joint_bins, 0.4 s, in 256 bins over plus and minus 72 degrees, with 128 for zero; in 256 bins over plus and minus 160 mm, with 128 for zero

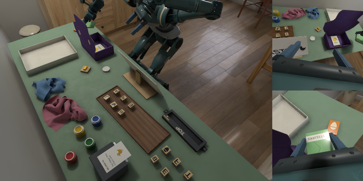R joints 105 35 -95 109 -117 103 105, 523 -196 113, 53 -41 -74, -60 -80 1, 77. L joints 14 115 19 129 -72 53 29, 411 263 254, 71 -26 -65, -34 -94 0, 110. Torso joints 203. Base. Camera 929 1041 788, -38 -53 -76, -81 59 -1

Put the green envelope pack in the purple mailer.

127 114 130 128 126 117 118 157 128 128 128 128 128 128 128 255 128 128 128 128
